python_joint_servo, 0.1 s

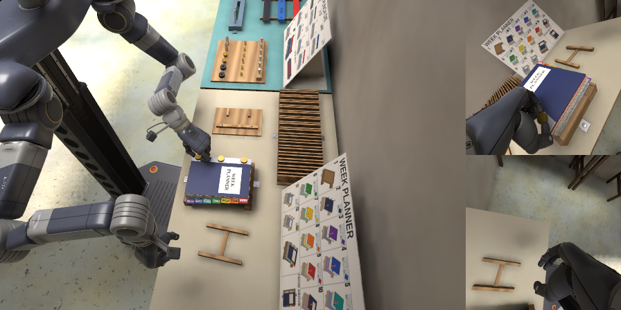R joints 73 74 -80 94 73 -102 127, 443 -365 186, 20 54 -82, -28 -77 -57, 29, tips 14 25 124, 23 68 126, 7 69 125, -10 40 66, -22 39 59. L joints 21 30 -85 108 1 -86 55, 387 -38 89, 0 -2 -100, -96 26 0, 10, tips 17 -28 107, 18 -64 108, 7 -44 74, -10 -40 66, -22 -40 59. Torso joints 628. Base. Camera 694 -528 956, -19 52 -84, 96 28 -5
right.servo_j([1.276, 1.289, -1.397, 1.636, 1.266, -1.777, 2.225])
right.gripper.move(0.029)
right.move_thumb(0.014, 0.025, 0.124)
right.move_index(0.023, 0.068, 0.126)
right.move_middle(0.007, 0.069, 0.125)
right.move_ring(-0.010, 0.040, 0.066)
right.move_little(-0.022, 0.039, 0.059)
left.servo_j([0.374, 0.526, -1.487, 1.882, 0.019, -1.500, 0.958])
left.gripper.move(0.010)
left.move_thumb(0.017, -0.028, 0.107)
left.move_index(0.018, -0.064, 0.108)
left.move_middle(0.007, -0.044, 0.074)
left.move_ring(-0.010, -0.040, 0.066)
left.move_little(-0.022, -0.040, 0.059)
torso.move(0.628)
base.move(0.000, 0.000, 0.000)

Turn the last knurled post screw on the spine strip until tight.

right.servo_j([1.274, 1.289, -1.396, 1.637, 1.267, -1.778, 2.227])
right.move_thumb(0.015, 0.025, 0.124)
right.move_little(-0.021, 0.039, 0.059)
left.servo_j([0.199, 0.522, -1.394, 1.829, -0.087, -1.671, 1.185])
left.gripper.move(0.008)
left.move_thumb(0.017, -0.028, 0.106)
left.move_index(0.018, -0.062, 0.107)
left.move_ring(-0.010, -0.040, 0.065)
left.move_little(-0.021, -0.039, 0.058)
